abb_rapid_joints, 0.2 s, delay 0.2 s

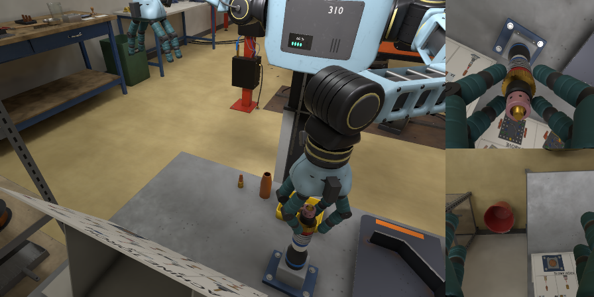R joints 6 108 12 117 -66 98 120, 365 -372 347, 0 0 -100, 0 100 0, 112, tips 19 -66 131, 19 66 131, -19 66 131, -19 -66 131. L joints 82 19 -78 60 -101 94 160, 591 124 193, 0 0 -100, -51 86 0, 24, tips 18 20 131, 19 -20 131, -19 -21 131, -19 20 131. Torso joints 787. Base. Camera 914 136 554, -71 -39 -59, -48 88 0
T_ROB_R: MoveAbsJ [6.1,107.7,12.1,116.8,-65.8,97.6,119.5], vmax, fine, tool0;
T_ROB_R: g_MoveTo 111.7;
T_ROB_R: Set_thumb [18.6,-65.9,131.1];
T_ROB_R: Set_index [18.6,65.8,131.2];
T_ROB_R: Set_middle [-18.6,65.8,131.2];
T_ROB_R: Set_ring [-18.6,-65.8,131.2];
T_ROB_L: MoveAbsJ [82.5,18.9,-78.0,59.9,-101.2,94.4,160.5], vmax, fine, tool0;
T_ROB_L: g_MoveTo 23.6;
T_ROB_L: Set_thumb [18.2,19.8,130.7];
T_ROB_L: Set_index [18.6,-20.0,130.9];
T_ROB_L: Set_middle [-18.6,-20.5,130.9];
T_ROB_L: Set_ring [-18.6,20.1,130.8];
Set_torso [786.9];
Set_base [0.0,0.0,0.0];

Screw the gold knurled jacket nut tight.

T_ROB_R: Set_thumb [18.6,-65.8,131.2];
T_ROB_R: Set_index [18.6,65.7,131.2];
T_ROB_R: Set_middle [-18.6,65.7,131.2];
T_ROB_R: Set_ring [-18.6,-65.7,131.2];
T_ROB_L: MoveAbsJ [82.5,18.5,-78.0,59.3,-101.1,94.5,160.0], vmax, fine, tool0;
T_ROB_L: g_MoveTo 13.1;
T_ROB_L: Set_thumb [18.2,14.2,130.7];
T_ROB_L: Set_index [18.6,-13.5,131.0];
T_ROB_L: Set_middle [-18.6,-14.1,131.0];
T_ROB_L: Set_ring [-18.6,14.7,130.8];
